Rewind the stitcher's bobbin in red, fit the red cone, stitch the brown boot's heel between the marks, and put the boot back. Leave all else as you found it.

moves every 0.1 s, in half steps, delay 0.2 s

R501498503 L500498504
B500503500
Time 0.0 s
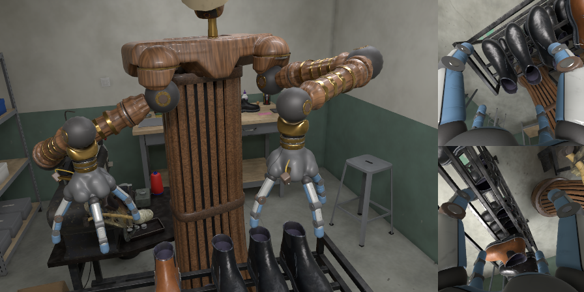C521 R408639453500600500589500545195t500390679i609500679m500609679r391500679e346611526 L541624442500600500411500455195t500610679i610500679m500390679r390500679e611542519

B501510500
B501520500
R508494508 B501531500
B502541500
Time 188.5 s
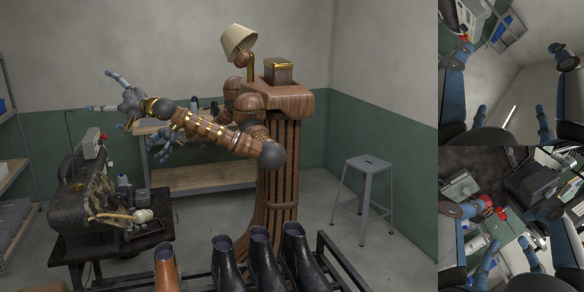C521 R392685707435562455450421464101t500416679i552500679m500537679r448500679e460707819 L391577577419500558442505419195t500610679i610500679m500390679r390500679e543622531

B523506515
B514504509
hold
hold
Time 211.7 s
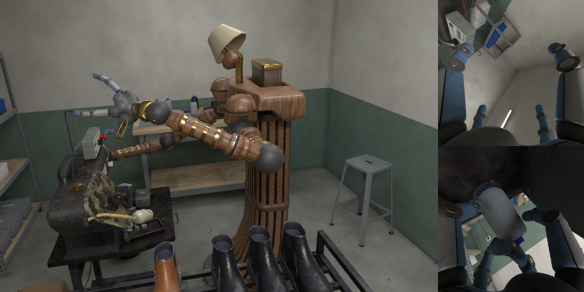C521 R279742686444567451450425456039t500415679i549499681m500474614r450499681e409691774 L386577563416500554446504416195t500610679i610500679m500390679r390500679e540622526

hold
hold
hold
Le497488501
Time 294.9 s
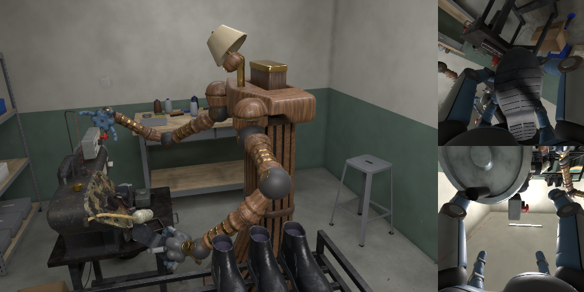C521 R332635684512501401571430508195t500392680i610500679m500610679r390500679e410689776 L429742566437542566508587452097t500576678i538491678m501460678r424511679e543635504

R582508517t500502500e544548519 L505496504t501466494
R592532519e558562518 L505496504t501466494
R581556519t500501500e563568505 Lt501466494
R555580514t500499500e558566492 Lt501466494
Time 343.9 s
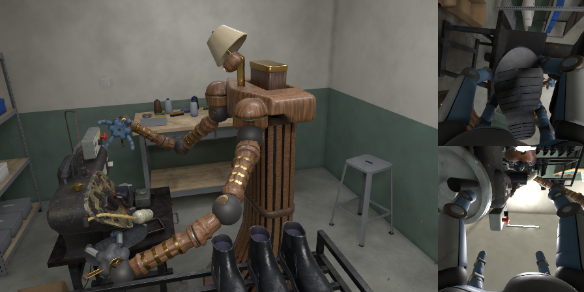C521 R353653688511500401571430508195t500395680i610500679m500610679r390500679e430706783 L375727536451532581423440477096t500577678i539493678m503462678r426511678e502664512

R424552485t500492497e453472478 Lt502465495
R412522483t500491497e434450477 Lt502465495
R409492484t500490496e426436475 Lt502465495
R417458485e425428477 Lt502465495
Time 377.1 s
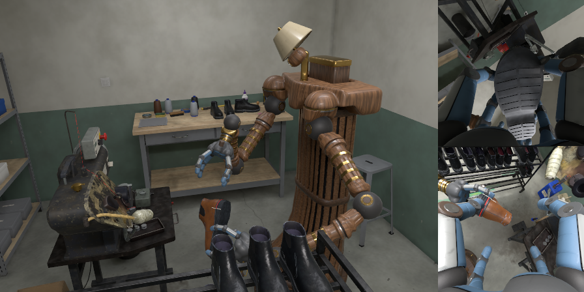C521 R483678604463577448437521575152t500414679i586500679m500585679r414500679e515707703 L488737565416507553448517416096t500577678i539493678m502462678r425511678e639683543

R477510503489520476500e502502501 L460484496490496509500t502465495
R477512503487520475500e501504503 L460486498490496509500t502465495
R475512503487522475500 L460484496491494507500t502465495
R482510501490518478500 L468486499492496508500t502465495
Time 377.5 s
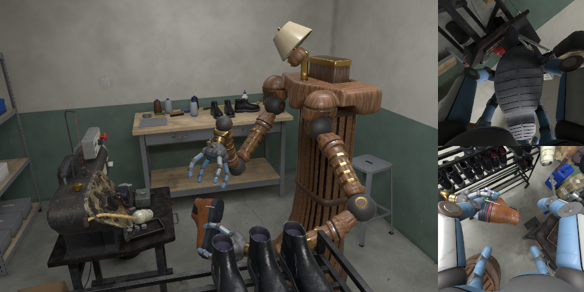C521 R478681604470579446456539581152t500414679i586500679m500585679r414500679e517709702 L479734564414505550450507414096t500577678i539493678m502462678r425511678e634686543

R492504503494510489500 L485490500496498505500t502465495
Lt502465495
R503496503 Lt502465495
Lt502465495
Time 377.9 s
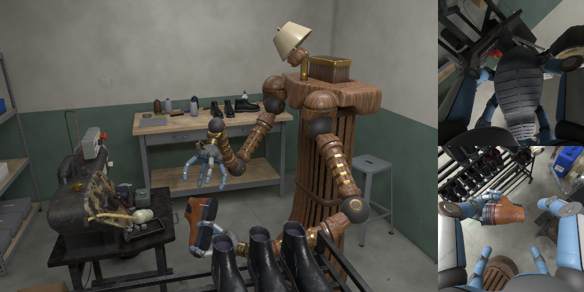C521 R474683604475579444473550582152t500414679i586500679m500585679r414500679e518710702 L472733563412504548452499412096t500577678i539493678m502462678r425511678e630689544

Lt502465495
Lt502465495
R501498503 Lt502465495
Lt502465495
R499506497t500508500i496500500m500496500r504500500 Lt502465495
R493528482 Lt502465495
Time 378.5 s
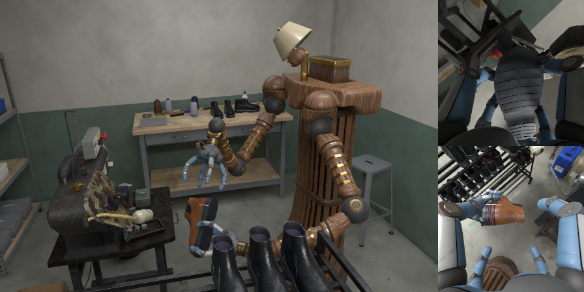C521 R474683604474579444473550582152t500414679i586500679m500585679r414500679e518710702 L472732563412504548452499412096t500577678i539493678m502462678r425511678e630689544

R488546467i496500500m500496500r504500500 Lt502465495
R486552462t500501500i495500500m500495500r504500500 Lt502465495
R485552463497500501500t500499500i495500500r505500500 Lt502465495
R484552465i495500500m500495500 Lt502465495
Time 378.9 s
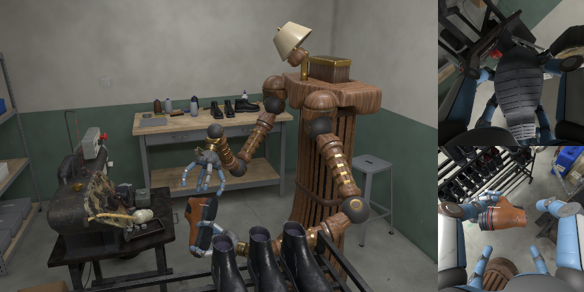C521 R472690598475579444473550582140t500422679i582500679m500582679r418500679e519711702 L472732563412504548452499412096t500577678i539493678m502462678r425511678e630689544

R484552465497500501500t500501500i495500500m500495500r505500500 Lt502465495
R485552463t500503500i495500500m500495500r505500500 Lt502465495
R488546467i495500500m500495500r505500500 Lt502465495
R493530480t500503500i495500500m500495500r505500500 Lt502465495
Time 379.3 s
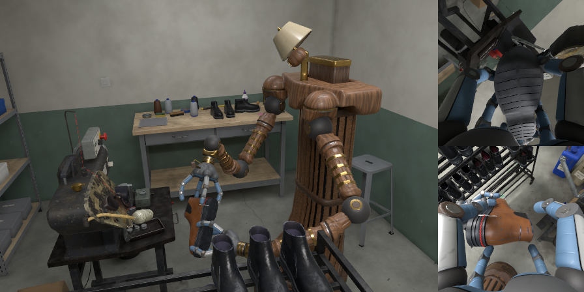C521 R468702590475578443473551582135t500421679i576500679m500576679r423500679e522713702 L472732563412504548452499412096t500577678i539493678m502462678r425511678e630689544

R497514492497500501500t500503500i495500500m500495500r505500500e497498503 Lt502465495
Rt500504500i495500500m500495500r505500500 Lt502465495
R501498503t500504500i495500500m500495500r505500500 Lt502465495
Rt500504500i495500500m500495500r505500500 Lt502465495
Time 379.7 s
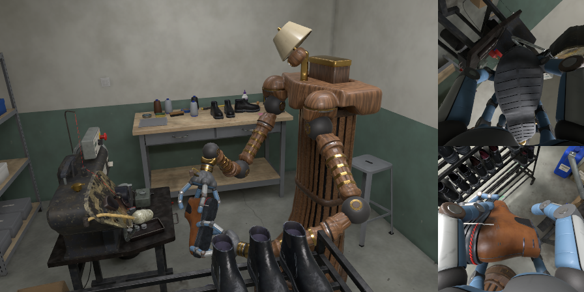C521 R466708585474578443473551582125t500425679i570500679m500570679r429500679e522713702 L472732563412504548452499412096t500577678i539493678m502462678r425511678e630689544

Rt500505500i495500500m500495500r505500500 Lt502465495
Rt500505500i495500500m500495500r505500500 Lt502465495
Rt500505500i495500500m500495500r505500500 Lt502465495
Rt500505500i495500500m500495500r505500500 Lt502465495
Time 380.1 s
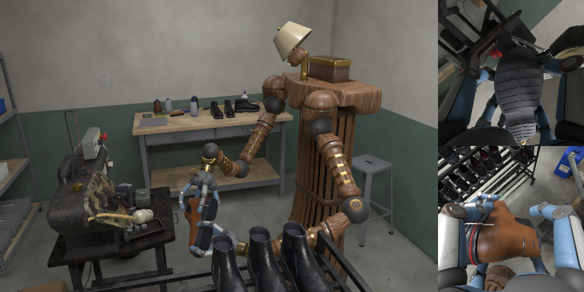C521 R466708585474578443473551581114t500431679i565500679m500565679r434500679e522713703 L472732563412504548452499412096t500577678i539493678m502462678r425511678e630689544

Rt500505500i495500500m500495500r505500500 Lt502465495
R501498503t500505500i495500500m500495500r505499500 Lt502465495
Rt500506500i495500500m500495500r506499500 Lt502465495
Rt500506500i495500500m500495500r500499500 Lt502465495
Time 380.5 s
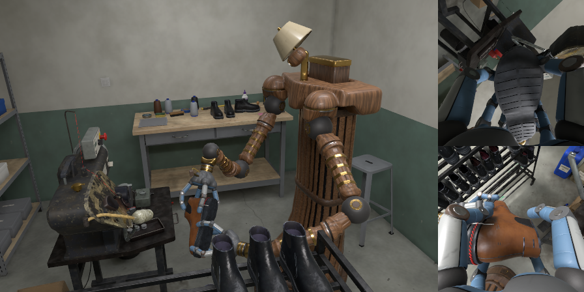C521 R466708585474578443473551581103t500437679i559500679m500559679r438501679e522713703 L472732563412504548452499412096t500577678i539493678m502462678r425512678e630689544

Rt500506500i494500500m500494500 Lt502465495
Rt500500499i494500500m500494500 Lt502465495m479543471
Ri494500500m500499500 Lt502465495
Ri494500500 Lt502465495
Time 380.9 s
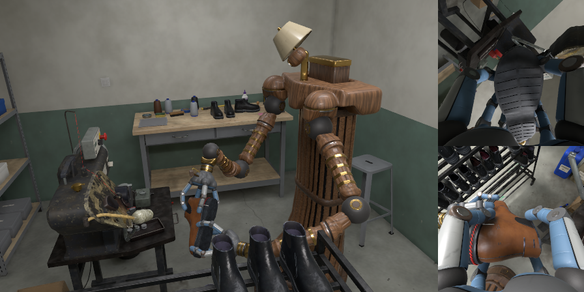C521 R466708585475578442473551581092t500442680i553500679m500554679r438501679e522713703 L472732563412504548452500412096t500577678i539493678m502462678r425511678e630689544

Ri494500500 Lt502465495
Rt500503500i495500499m500494499r506500499 Lt502465495
Rt500516497i479500492m501476493r524500494 Lt502465495
Rt500527492i464500483m501461484r540499487 Lt502465495
Rt500531489i458501478m501456479r545499483 Lt502465495
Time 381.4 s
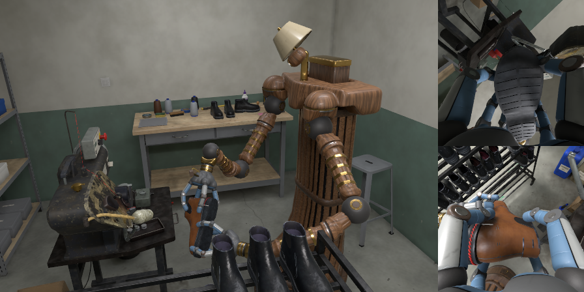C521 R466708585474578443473551581091t500442679i548500679m499552679r439501679e522713703 L472732563412504548452499412096t500577678i539493678m502462678r425512678e630689544

Ri461503480m503459480r543497483 Lt502465495
Ri463505482m506462482r539493485 Lt502465495m479543472
Ri464506482m507463482r537490485 L501498503t501479499i471513486m488530485r529483497
Ri464507482m508463482r537489485 Lt500496500i495503499m497505498r504496500
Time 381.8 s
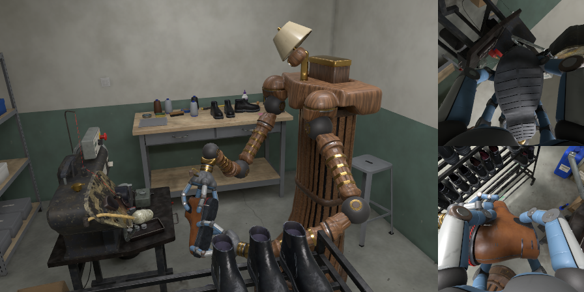C521 R466709585475578442473552581081t500445678i542496677m495546677r446506677e522713703 L472732563412503548452499412096t500577678i539493678m502462678r425511678e630689544

Rr537488485 Lt500501500i501500500m500499500r499500500
Ri464508482m509463482r537487485 Lt500501500i501501500m499499500r498500500
Lt500502500i501502499m499499500r498499500
Ri464509482m510463482r537485485 Lt500502500i501502499m498499500r497499500
Lt500507500i510504500m497489500r492496500
Ri464510482m511463482r537483485 Lt500513500i524505500m496475499r485491500
Lt500515501i539506499m497465499r482490501
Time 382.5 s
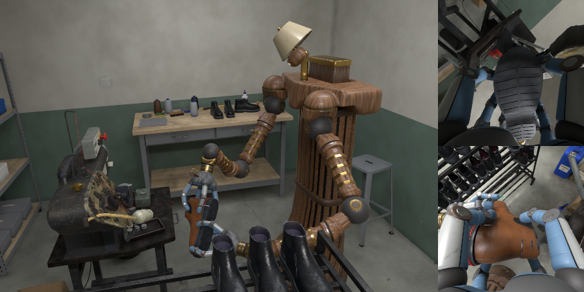C521 R466709585474578443473551582081t500445678i542496677m495546677r446506678e522713703 L472732563412504548452500412102t500581678i543491678m504459679r423512678e630689544

Rt500529489i464512482m512463483r537482485 Li534506499m499469499r488493500
Lt500502500i522504500m500477500r496496500
Ri464513482m513463483r537480485 Lt500497500r502498500
L515496495t500495500i502500501r504499500
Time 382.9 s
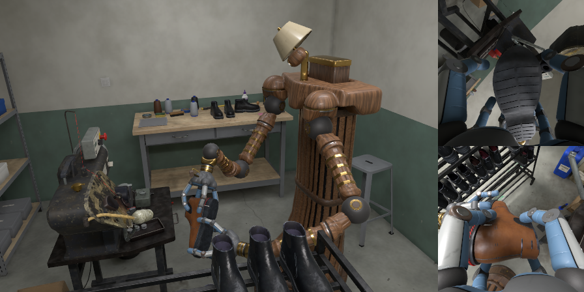C521 R466709585474578443473551582081t500445678i542496677m496546677r446505678e522713702 L472732563412504548452500412149t500596679i576498678m500427678r405502679e630689544

Rm514463483r536479485 L552494474t500495500r505499500
Rt500530489i463514481r536478485 L585492458t500496500r505500500
L595486453t500496500
Ri463515481m515464483r536477485 L586478460t500496500r504500500
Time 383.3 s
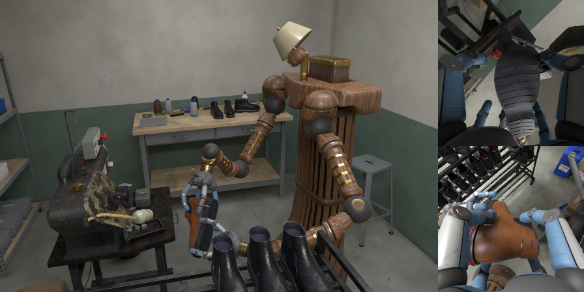C521 R466709585474578443473551582082t500445678i542497677m496546677r446505678e522713702 L477732561412504548452500412157t500592679i585500679m500415679r408501679e634688544

Ri463516481m516464483r536476485 L571462465t500495500r504500500
L557444472t500497500r504500500e543450490
Rr536475484 L543424479500500500500
Ri463517480m517464483r536474484 L531408487
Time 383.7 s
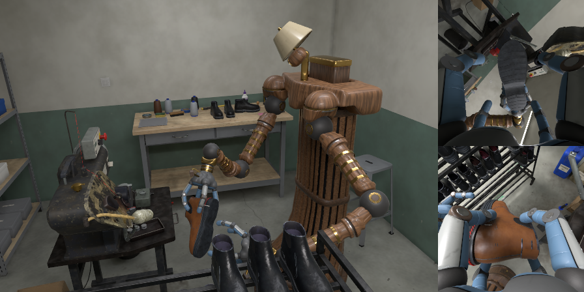C521 R466709585474578443473551582082t500445678i542497677m495546677r446505678e522713702 L495727551412504547453500412152t500586679i585500679m500415679r413500679e649681545

L524398490502500501500
R509490504498496504500 L519394491502498501500
R523478503497490518500t500529489i463518481m519464483r535474484 L518394493
R534468501495486528500 L521392491e523432492
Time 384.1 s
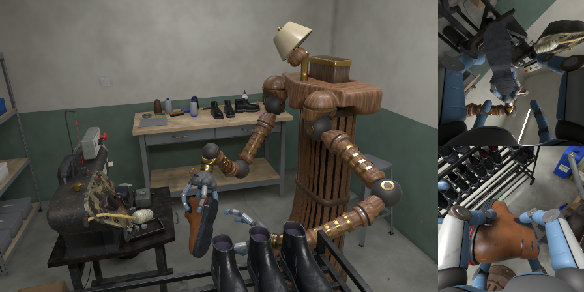C521 R466709585474578443473551582082t500445678i542497677m495546677r445505678e522713702 L502709547412504547453500412150t500585679i585500679m500415679r415500679e658668542

R540462502493484532500 L520392493502500501500e520432493
R540462504495482533500i463519481m520464483 L518392494e519438497
R538464503495482533500 L510392496501498503500e515446500
R538464503494482530500 L505394498e509446499
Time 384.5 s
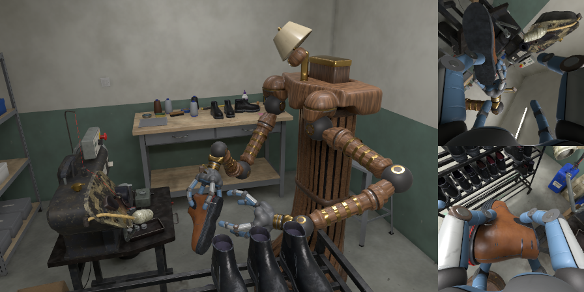C521 R472703585466572439456546578082t500445678i542497677m496546677r445505678e525717705 L506686544411504546454501411150t500585679i585500679m500415679r415500679e665652541

R539466501494482530500i464520481m521463482 L499394502e502446496
R539466501495484533500e506512507 L493394506502498501500e498442495
R539468501495484533500e511520515 L485394509504498502500e493444495
R538464503493482532500i465521481m522463481r534474485 L483392510e487442495
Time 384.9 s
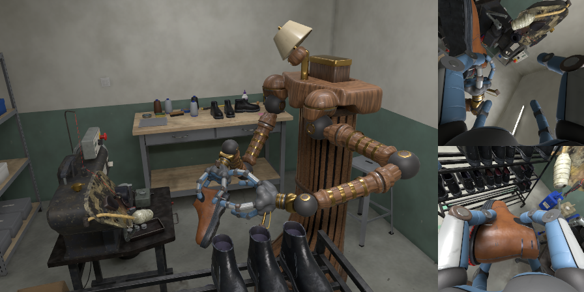C521 R480695584459561432436534569082t500445678i543497677m496546677r446505678e528720709 L507663543411504545455501411150t500585679i585500679m500415679r415500679e668638541

R538466503494482530500 L482392512
R536466502494484530500 L482392512501498503500
R537464500493482532500i465522481m523463481 L482392512
R540466502495482533500 L483394510501498503500
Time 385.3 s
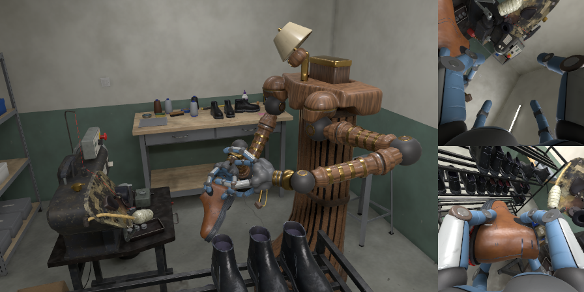C521 R488689584454548425421517559082t500445678i543497677m496546677r445505678e531725713 L503640544410503544456503410150t500585679i585500679m500415679r415500679e667623541

R538466503495484533500 L480394511501498503500e482440501
R536466502495482533500 L480394511
R536466502493482532500 L482394512502498501500
R536466502494482530500 L482394512
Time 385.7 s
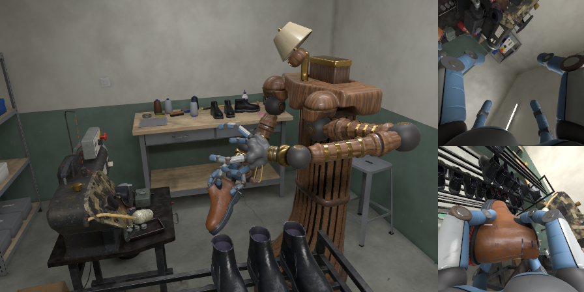C521 R496681583454535418412498548082t500445678i543497677m496547677r446505678e533728716 L499617546410502543457503410150t500585679i585500679m500415679r415500679e664610542

R538466503494482530500 L483392510501498503500
R536466502495482533500 L483394510501498503500
R537466500495484533500 L482394512e475466503
R536464502493484532500e491500516 L485410511501498503500e476490494
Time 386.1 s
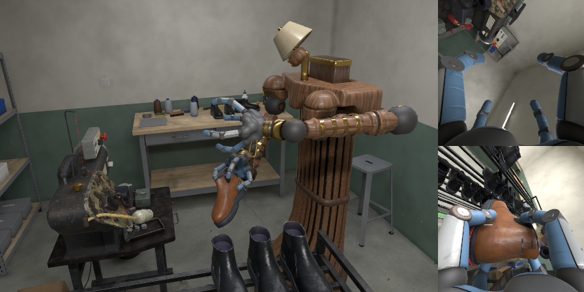C521 R503674583459523412410477536082t500445678i543497677m496547677r446505678e535730721 L494594548409502542458504409150t500585679i585500679m500415679r415500679e660595544

R536466502493482532500 L493450506e486504492
R534464501495482533500 Le494510493
R537464500495482533500
R537464500493482532500
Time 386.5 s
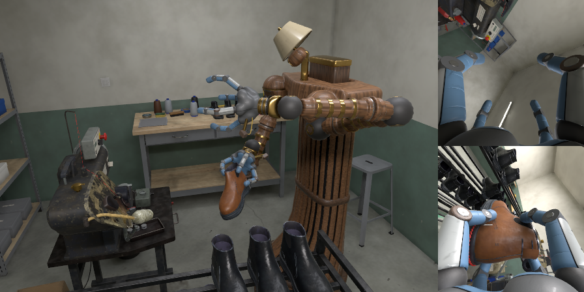C521 R511667582466511407414456526082t500445678i543497677m496546677r446505678e534730724 L491576549409502541459504409150t500585679i585500679m500415679r415500679e656589545

R534466501493482532500
R529470503495484528500
R516482504
R506492502498498504500
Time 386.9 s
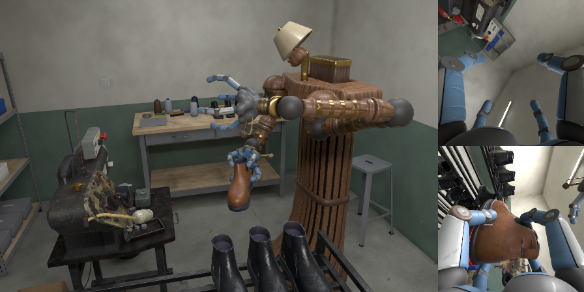C521 R519659581477502403425436516082t500445678i543497677m496546677r446505678e530729726 L491576549409501541459504409150t500585679i585500679m500415679r415500679e656590545

hold
hold
hold
R500498504496500500500
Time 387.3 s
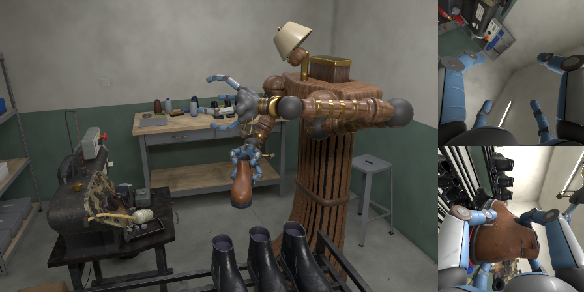C521 R521657581481500402428432514082t500445678i543497677m496546677r445505678e527728727 L491576549409501541459504409150t500585679i585500679m500415679r415500679e656590545

Rt499530488i465523481 L501498507
hold
R503496503
L503498503
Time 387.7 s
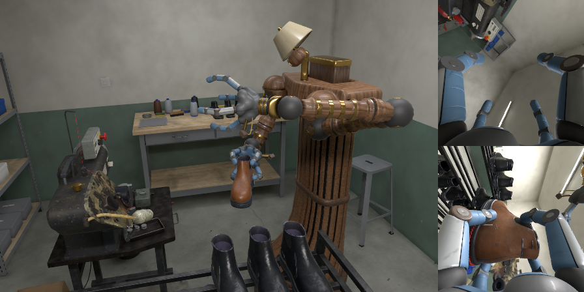C521 R521658581481499402428432515082t500445678i543497677m496547677r445505678e528728727 L491576549409501541459504409150t500585679i585500679m500415679r415500679e656590545

hold
hold
B503502500
B509505501
B516509501
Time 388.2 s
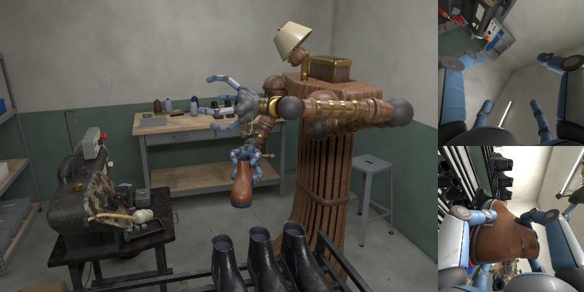C521 R521658581481499402428432515082t500445677i543498677m496547677r445505678e528728727 L491577549409501541459504409150t500585679i585500679m500415679r415500679e656590545

B523513502
B530517502
B537521502
B542524502
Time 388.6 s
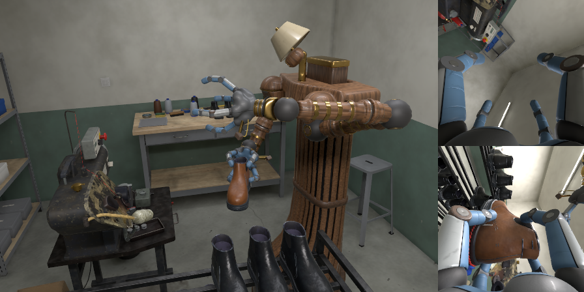C521 R516657574481499402428432514082t500445677i543498677m496547677r445505678e523728722 L486576542409501541460504409150t500585679i585500679m500415679r415500679e651590539

B546526503
B549528503
L504496506 B551530504
B553531504
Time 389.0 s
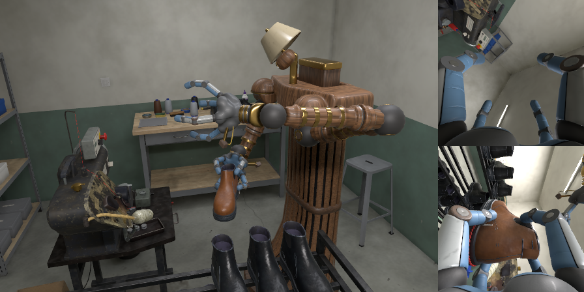C521 R502658557482499402428432514082t500445677i543498677m496547677r445505678e509728706 L472577525408501540460504408150t500585679i585500679m500415679r415500679e639590525

B554531503
B554530503
B552529503
B549528503
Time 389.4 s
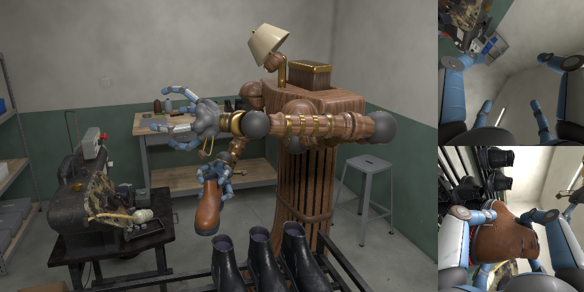C521 R485658536483499401428432513082t500445677i543498677m496547677r445505678e491728685 L456577504408501539461504408150t500585679i585500679m500415679r415500679e623590505

B545526503
B541524503
B536521503
B531517502
